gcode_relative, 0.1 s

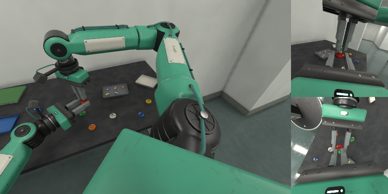R 478 -359 169, -1 -2 -100, 100 0 -1, 9. L 478 -358 135, -29 -96 0, -96 29 1, 30. Camera 86 -80 534, 28 -68 -67, -93 -37 0

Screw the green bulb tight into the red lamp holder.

T1 G91 G1 X0.0 Y0.0 Z0.0 A-0.2 B0.0 C-0.2 S6.8
T2 G91 G1 X0.1 Y0.1 Z0.3 A0.1 B0.2 C0.0 S56.4
